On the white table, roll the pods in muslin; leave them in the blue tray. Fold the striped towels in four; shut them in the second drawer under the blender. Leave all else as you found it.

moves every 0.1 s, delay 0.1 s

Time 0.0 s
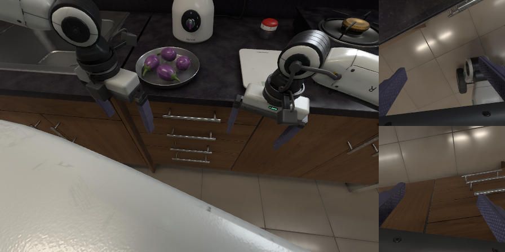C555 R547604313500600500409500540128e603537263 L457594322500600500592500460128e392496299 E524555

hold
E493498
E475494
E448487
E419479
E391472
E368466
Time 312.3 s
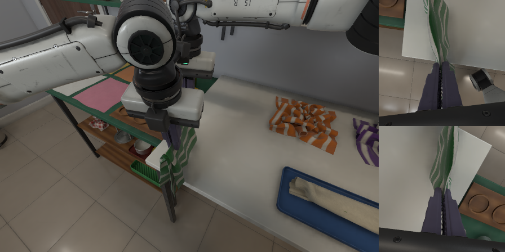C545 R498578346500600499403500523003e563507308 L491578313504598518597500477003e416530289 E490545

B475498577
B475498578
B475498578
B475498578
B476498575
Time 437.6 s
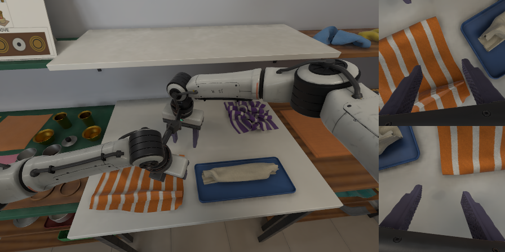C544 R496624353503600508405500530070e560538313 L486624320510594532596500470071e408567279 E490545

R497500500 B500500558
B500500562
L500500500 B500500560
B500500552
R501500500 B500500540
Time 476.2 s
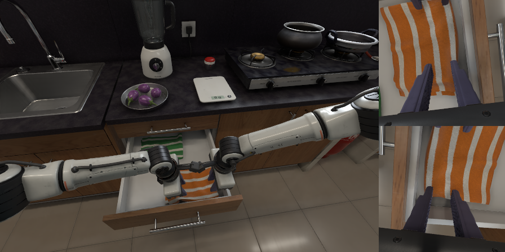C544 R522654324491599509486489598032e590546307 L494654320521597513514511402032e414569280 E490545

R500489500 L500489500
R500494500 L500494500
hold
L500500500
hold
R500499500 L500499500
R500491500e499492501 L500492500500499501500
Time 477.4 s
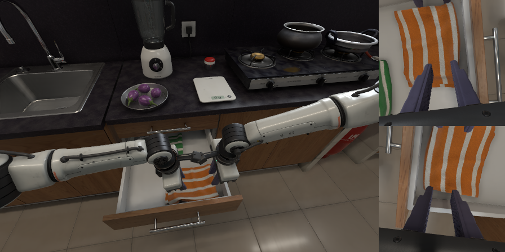C544 R522641324491599512483487598032e593537306 L493641320518597515517512402032e412563282 E490545

R501470506504495500500 L500470503503495504500e504481508
R501469508505494500505 L499470504503493505500
R503468511505494500500 L498469505503492505500
R503467514505495501500 L498468505503493505503
R504468516505495501500e511482491 L498468506503493506500
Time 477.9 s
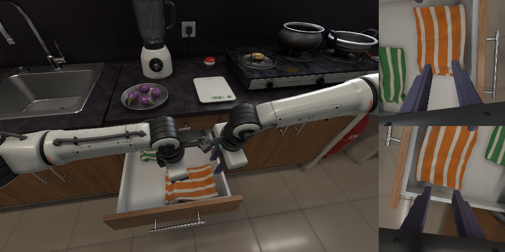C544 R523623328489598519474479594037e599529303 L493625322508597522527519406035e415554286 E490545

R506469518505494500500 L498469506503493506500
R507471520505494500500 L497470507504492506500
R507473522504494500503 L496472507504493505500
R507475523504495500500 L496474507503494505500
R507477523504495500504 L496476506503494505503
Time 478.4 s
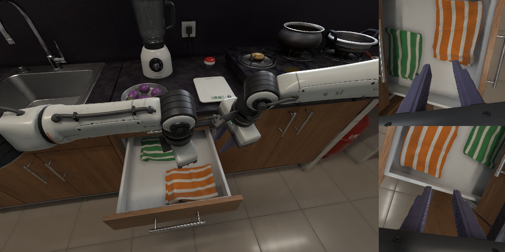C544 R526606339486595526464470588037e604521298 L491607326495596529537529412038e421544290 E490545

R507480521504495500500 L497478506503494504500e512483504
R507483520504496500500e505495495 L497481506502494504504
R506486519504497500500 L497484506502495504500
R505489516503498500500 L498487505502497503500
R503495509 L498494502
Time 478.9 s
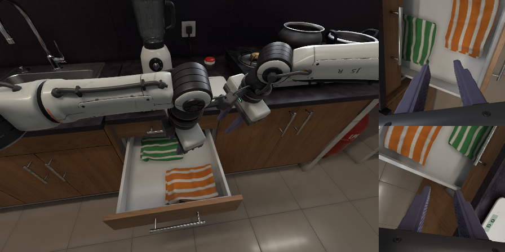C544 R530596351483593532456464582041e607519295 L490596329484593532544536418042e427535292 E490545

hold
R500499500
hold
hold
R500500500500499500500 L500500500 B499500504
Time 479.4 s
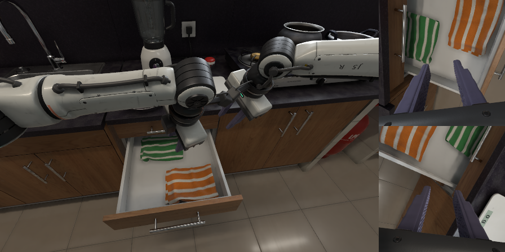C544 R531594353483593533456463582041e607519295 L489594330482593533544537418042e428534292 E490545

B496500511
B493500519
B491500526
R499500500 L499500500500499500500 B488500534
B486499541
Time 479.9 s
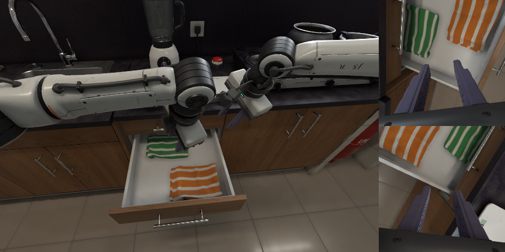C544 R531594353482593533455463581041e608519295 L489594330482593533544537418042e428534292 E490545

B484499547
B482499553
R499500500 B479499559
B478499564
B476499568
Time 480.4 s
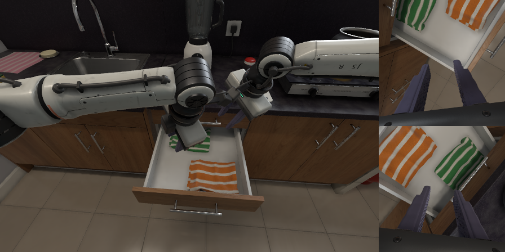C545 R530594353482593532455463581041e607519295 L489594330482593533545537419042e428534292 E490545

L499500500 B475498572
B474498576
B474498578
R499500500 B473498579
B472498580
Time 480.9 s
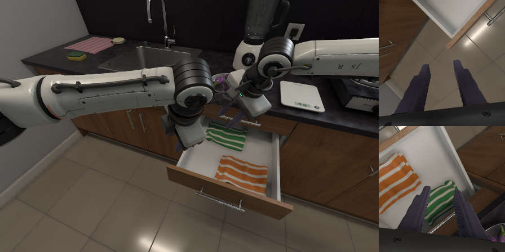C544 R530594353483593532455463581041e607519295 L489594330482593533545537419042e428534292 E490545

B472498581
B473498580
B473498579
B473498577
B474498574
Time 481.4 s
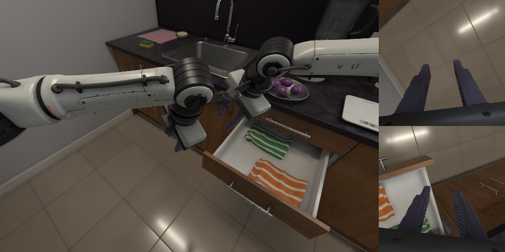C545 R530594353483593532455463581041e607519295 L489594330482593533545537419042e427534292 E490545

B476498570
R501500500 B478498566
L501500500 B479499562
B481499556
R500500500 B483499550
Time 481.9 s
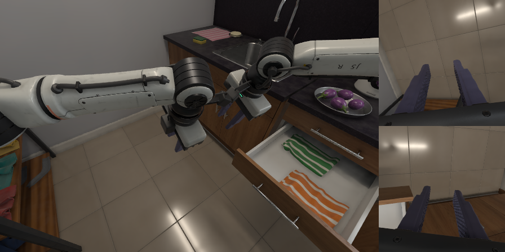C544 R530594353483593533455463581041e607519295 L489594330482593533545537419042e428534292 E490545

B485500544
B487500537
R501500500 L500500500 B489500530
B492500523
B495500515
